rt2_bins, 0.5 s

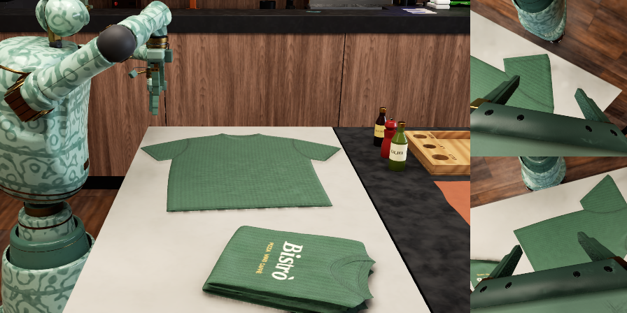R 411 -29 317, 0 0 -100, 0 100 0, 110. L 339 326 137, -6 -18 -98, -23 96 -16, 110. Base. Camera 634 -1683 728, 1 93 -36, 100 -1 0

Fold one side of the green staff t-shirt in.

0 128 128 128 128 128 128 0 137 88 112 156 119 93 0 128 128 128
